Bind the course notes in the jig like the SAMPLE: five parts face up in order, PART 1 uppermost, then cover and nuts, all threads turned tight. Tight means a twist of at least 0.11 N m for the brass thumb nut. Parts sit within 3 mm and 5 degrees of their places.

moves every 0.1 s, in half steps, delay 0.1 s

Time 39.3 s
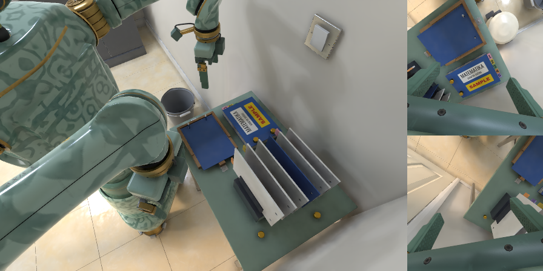C558 R475607285500600500528500596110e420554239 L495621382500600500527500596110e471577450

hold
B500497494
B500489480
R498500497 L498498497 B500479462
B500471449
B500467443
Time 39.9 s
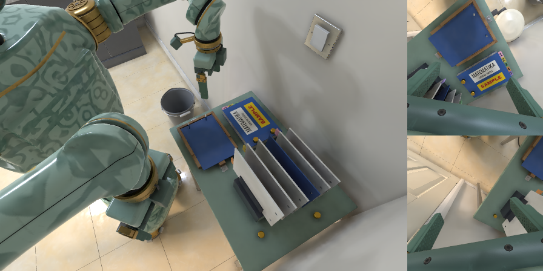C558 R467607272500600500535501594110e412554232 L495621367499600500535501594110e475577439

B500468445
B500474455
B500484471
hold
hold
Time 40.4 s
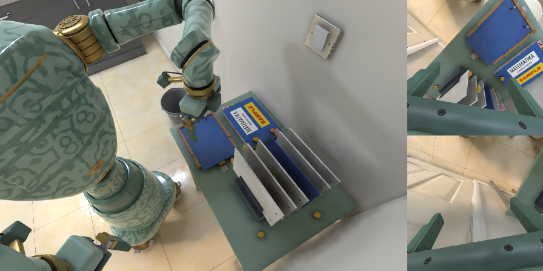C558 R448607244500600501550499587110e384554213 L490621333500600501549499587110e484577406

hold
hold
hold
R510508506501502495460 L507498496499502498460
R528516521505502488460 L519498496499502498460
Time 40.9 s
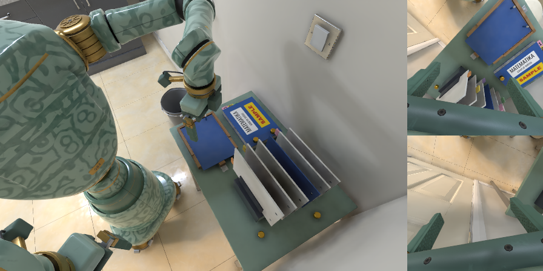C558 R449607245500600500550500587110e384554213 L491621334500600500549500587110e484577406

R553532536513506479460 L533498490496504498460
R575546549520510467460 L546498480494508494460
R593552569530516460500 L557498474493510492470
R604548588540520454500 L563498473493510492500
R605538599554524453500 L562498476492510491500
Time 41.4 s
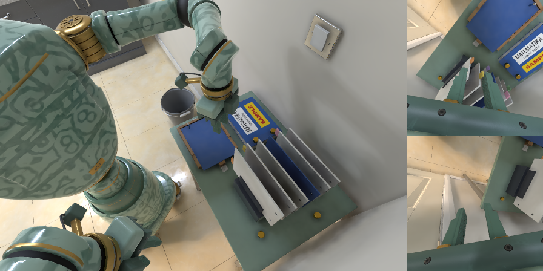C558 R468618259527595517554471579030e391566212 L503620329504600496555502584026e485579402

R597524601564526454500 L560500477491512492500
R584508594569528460500 L556500477491512492500
R572496585574528464500 L553500479492510491500
R562486571577528469500 L549500481492510491500
R549480557579526473500 L546504480492512491500
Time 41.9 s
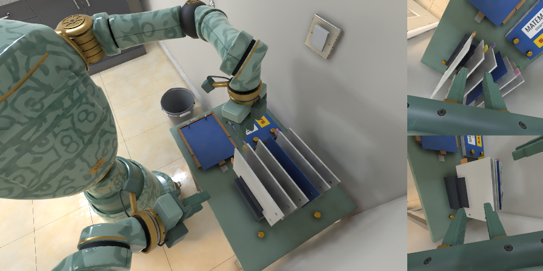C558 R491622284564556552548418530030e396596215 L519621323510599488563503578026e487583396

R541476543580524475500 L543504482492512491500
R532474528580522475500 L541504483491510492500
R522476510580522475500 L537502483490510490500
R514480496578520476500 L533504485492512491500
R505486485570518478500 L530506487492512491500
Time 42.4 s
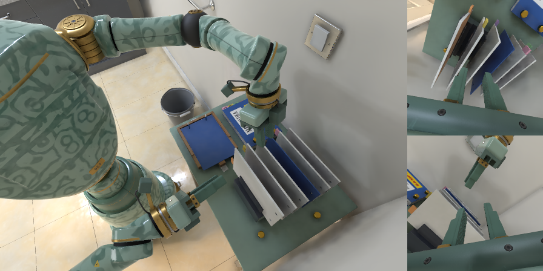C558 R501616292582498557528414456030e393627227 L530622318515596479571504570026e487587392

R497490479563516482500 L526508489492510491500
R485496478555510482500 L522506490492510491500e498524497
R473496485544500480500 L520508491491510492500e497524499
R459498496534486478500 L517510493491510492500
R448498509529474479500 L515508494492512491500
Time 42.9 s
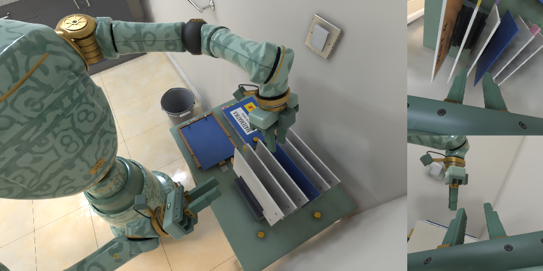C558 R497615288582458540512444418030e389634231 L537624315520593470578504562026e487593390

R436502521525464479500 L509510495492512491500
R422510529521456481500 L507512496493510492500
R410520531514446485500 L503512498492510493500
R401528532509440488500 L501512497492512493500
R397538525502436492500 L497514499493510492500
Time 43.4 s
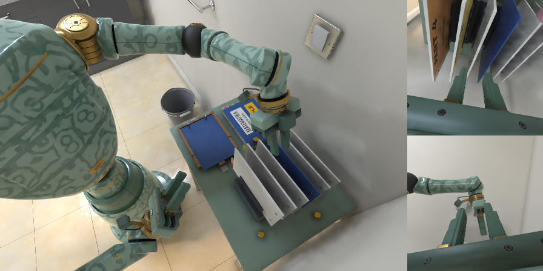C558 R477618294554438557538458418030e388631228 L539628314523589461585502553026e486597393

R397544518498436497500 L494512501493508492500
R416540511497448499500 L494508501494508494500
R441530506496462500500 L493506500495506496500
R467514503497478499500
R487504501
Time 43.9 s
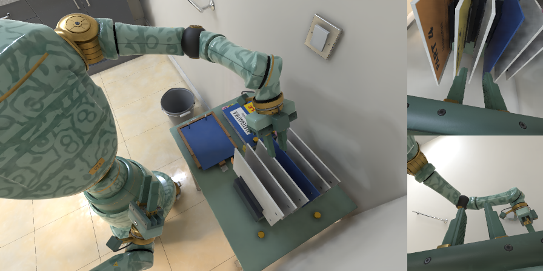C558 R455628297523438575570457443030e387629225 L538631314525586455588500547026e485601397

L500500500
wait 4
L498498501
hold
R499496503 L499498503
hold
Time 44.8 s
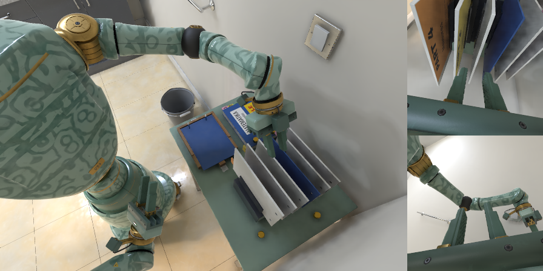C558 R454628297521438575570456444030e387629225 L538631314525586455588500547026e485601397

L498498501
R499500498
hold
Re515480494
Re532462491
R499500503e537454492
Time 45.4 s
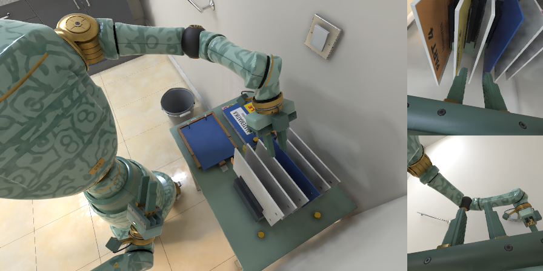C558 R454628297521438575571457444030e388627224 L538631314525586455588500547026e485601397

Re537454497
R498498501e539454500
Re540454505
Re539456512
Re539458515
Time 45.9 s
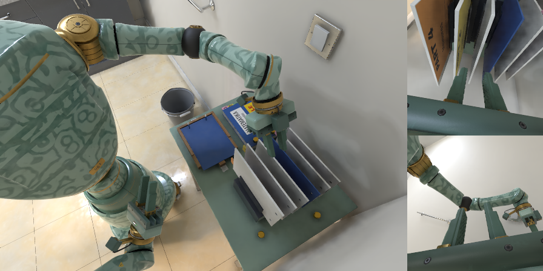C558 R454628297522438575570457444030e399615224 L538631314525586455588500547026e485601397

hold
hold
hold
Re504494502
hold
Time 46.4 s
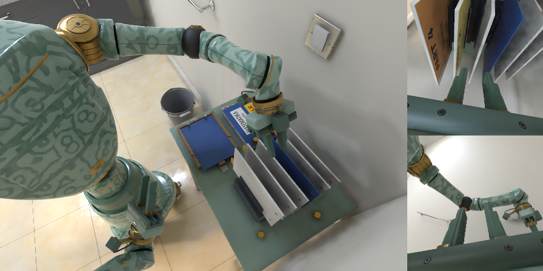C558 R454628297521438575570457444030e404609226 L538631314525586455588500547026e485601397

L498502501
L498510501
R497500499e493506495 L500522500
R497500499499502498500e487510494 L500540500
R496500498500504500500e486508492 L499554498
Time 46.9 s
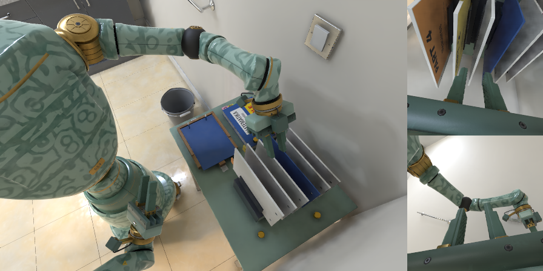C558 R454628297521438575570456444030e404609226 L538633314525586455588500547026e484603397

R496500498500506500500e488508491 L497558499
R495502499500506500500e486510492 L497552499
R496500498500506500500e486508492 L498532501
R496500498500506500500e487508494 L498516501
R495502499500506500500
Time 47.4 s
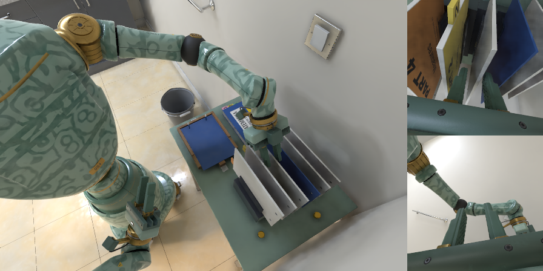C558 R454628296525438574567456440030e400612223 L538646314524586455588500547026e482608398

R495500499502506499500 L500500500500500500474
R495500496502506499500
R496500498500504500500 L500494500
R496500500500504500500 L497474499
R496498500 L497446499
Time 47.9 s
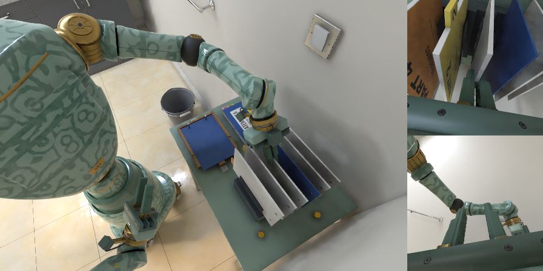C558 R453629296529437572564457437030e398613222 L538647314525586455588499547005e482609398

L497414502
L496392505
L494382506
L492384507497502499500
L483390507496506498500
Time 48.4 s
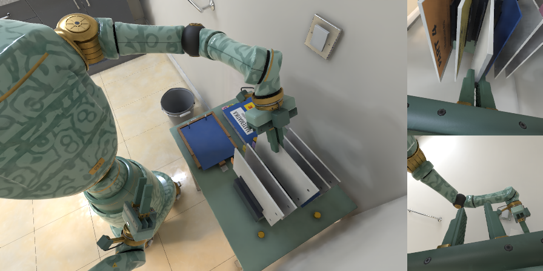C558 R452628296530437572563457436030e398613222 L537624315524586455588500547005e485598397

L471402505494512497500
L445426501487524494500
L423452498482534492500
R498500501 L404474498478542490500
L394484496476548486500
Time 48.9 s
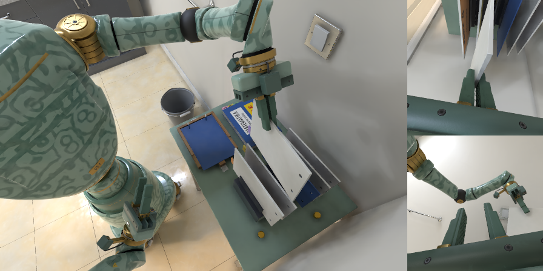C558 R452628296529437572563457436030e398613222 L526602316520580443595499532005e485591404

L387490496473552485500
L384490495474552487500
L384490495474552487500
L383490498473552485500
L383490501473552485500
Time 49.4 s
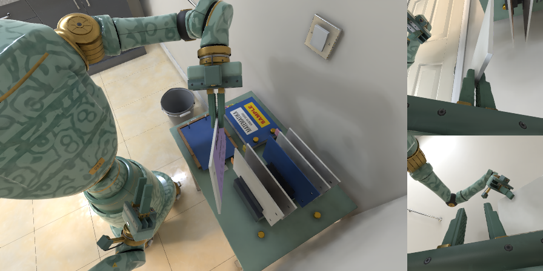C558 R452629296529437572563457436030e398613222 L496598315498563422599488487005e478600417

L383490501472552488500
L383490501472552488500
L385492501474550487500
L393492502476548486500
L404492502478542490500e495542480
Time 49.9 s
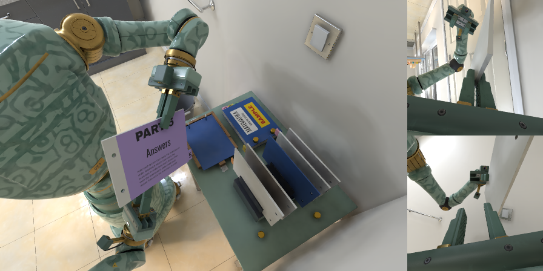C558 R452629296529437572563457436030e398613222 L465596315466545418580469450005e473608421

L429494501483532494500
L455496503488520495500
L478496501495510499500
hold
hold
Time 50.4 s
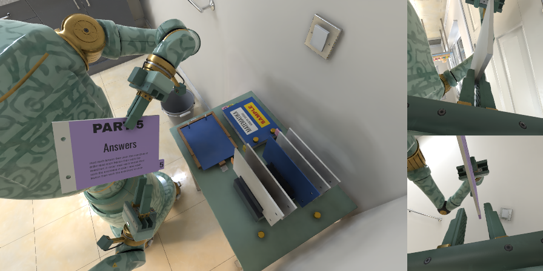C558 R452629296529437572563457436030e398613222 L449595316448537423563456436005e473615417

hold
hold
R501494506 L498500501
R505486513
R510476525
R512468532
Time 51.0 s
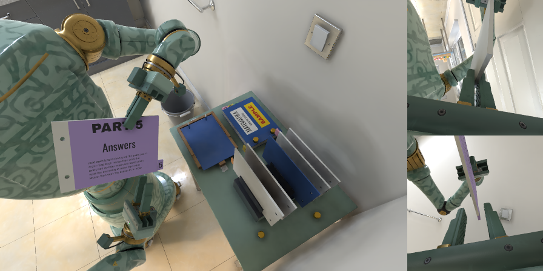C558 R453627297530437572563457436030e398612222 L449595315448537423563456436005e473615417

R512468532
R510474525
R506486515
R501494506
hold
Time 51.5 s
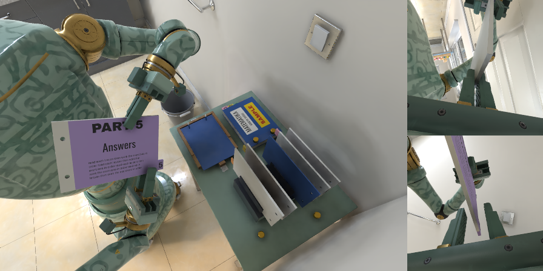C558 R456621304529437572563457436030e402609224 L449595316448537423563456436005e473615417

hold
R500498500500502500470
hold
R498500501500500500500
hold
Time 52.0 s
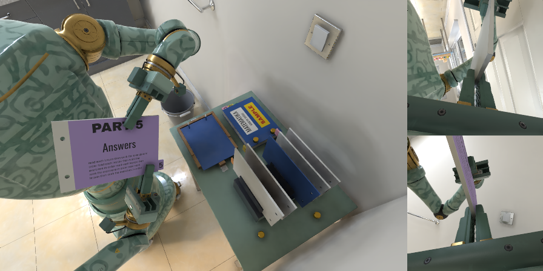C558 R456620304530437572563457436005e402609224 L449595316448537423563456436005e473615417

hold
hold
L498498501500500500521
hold
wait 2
L504496507
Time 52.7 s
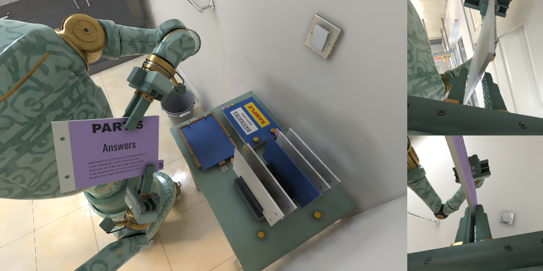C558 R456621304530437572563456436005e402609224 L449595316448538423563456436026e473615417

L512490516
R500500500 L524484534
R502502503497502499500 L542480552503498501500
R508510509490508499500 L557488555510494501500
R516522516482516497500 L567504544519488501500
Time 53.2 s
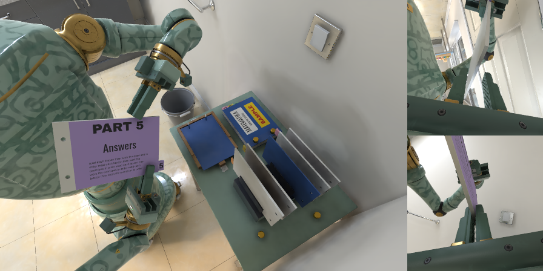C558 R456621304530438572562456436005e402609224 L454592323449538423564457436026e471611424

R524536521474526494500 L576524532531482501500
R532546528466534494500e515490510 L583544528541478504500
R537552532461538492500e521490516 L582556531546474504500
R539556531459538493500e516498516 L576562535549472502500
R539554531459538493500 L564566539549470502500
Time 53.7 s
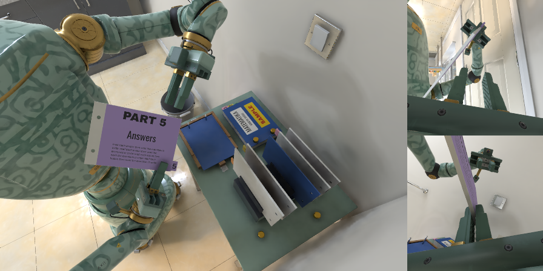C558 R464631311547456577542435437005e405607226 L475600332460559430575478438026e471601429

R539554528458540492500 L553568541549470502500
R538554529458540492500 L540570546549472502500
R538556526459540493500 L530574552549472502500
R537554525459540493500e515528538 L519576556549472502500
R537552525458540492500e517530546 L504578560548472503500
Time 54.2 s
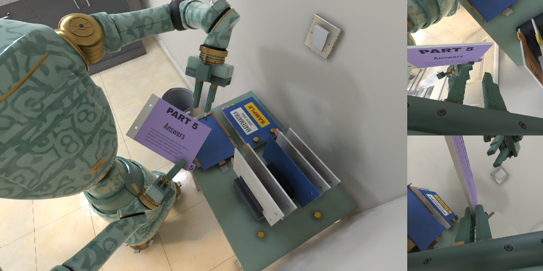C558 R474647318571480567516411457005e408612232 L489619344474585455590505457026e471597429

R537552525458540492500e515538554 L492580562548474503500
R537552525461540492500e512544560 L481582567550474503500
R535548521464538493500 L473580566548474503500
R530542520465534492500 L467574563540476502500
R522532515472528495500 L467560551533482502500
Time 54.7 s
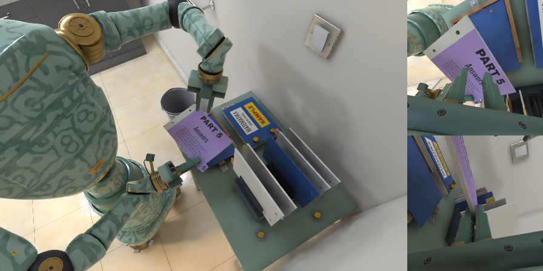C558 R485661325591496542499400491005e412622248 L486641361478597491597521487026e469596432

R515522510482520497500 L474540536523488500500
R509512504492510498500 L483522519513492502500
R503504501497504499500
R500498500 L498500501
hold
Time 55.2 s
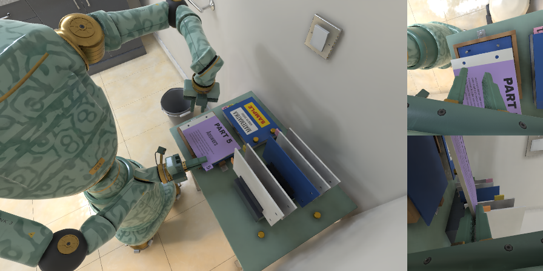C558 R489667327596499528496400508005e412627257 L481651370477597507597523502026e468597434

hold
hold
R498500504
R495504512
R494506522
R493508527
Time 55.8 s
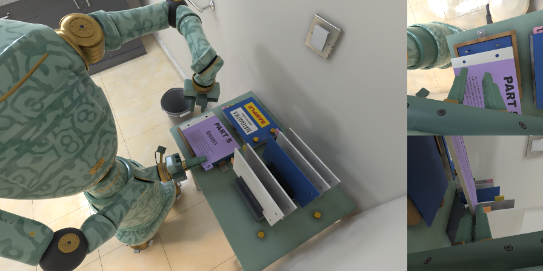C558 R488667329596499528496400508005e412628258 L481651370477597507597523502026e468597434

R493506520
R495506512
R499506505
R498508501
R498510501
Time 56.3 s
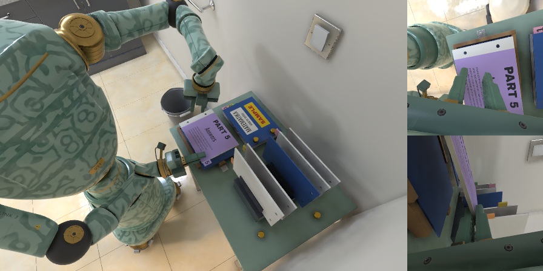C558 R487670333596499528496400508005e412630262 L481651370477597507597523502026e468597434

R498512501
R498508501
R499502498
hold
hold
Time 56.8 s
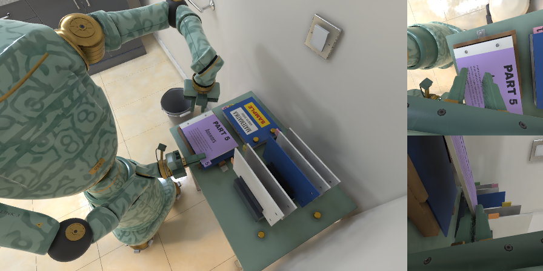C558 R487672333596499528496400508005e411632263 L481651370477597507597523502026e468597434

hold
R498504501 L506492490498496497500
R498510501 L512484477492492493500
R500518500 L524472454483484487500
R500524500 L536458435476476482500
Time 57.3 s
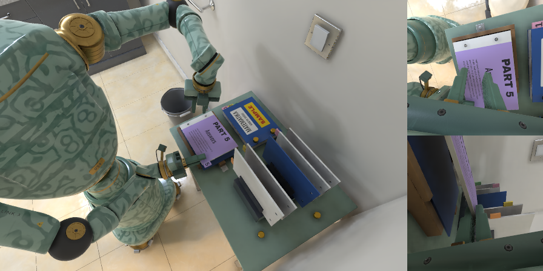C558 R487674333596499528496400508005e411632264 L483649366480598502598520505026e468597434

R498526501e486520512 L545444418468470477500
R497520499e484520509 L551438408463466475500
R499510498 L555434404462464474500
R500502500502500499510 L558434404462464474500
R498500501502500499508 L558442404466468478500
